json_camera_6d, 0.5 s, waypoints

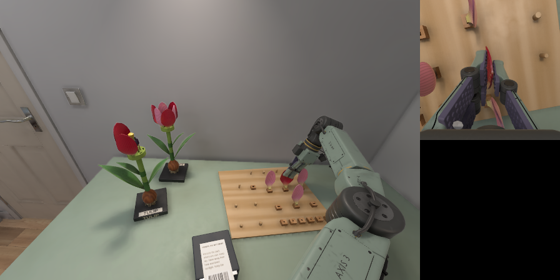R 356 148 710, -34 80 50, 13 -48 87, 7. Base. Head 14 31. Camera 591, 0 -85 -52
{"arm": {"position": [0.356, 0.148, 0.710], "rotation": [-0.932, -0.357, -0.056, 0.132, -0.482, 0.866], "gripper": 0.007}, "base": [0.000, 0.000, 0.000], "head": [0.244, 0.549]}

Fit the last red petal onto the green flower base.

{"arm": {"position": [0.352, 0.083, 0.674], "rotation": [-0.929, -0.353, -0.107, 0.098, -0.516, 0.851], "gripper": 0.007}, "base": [0.000, 0.000, 0.000], "head": [0.242, 0.549]}
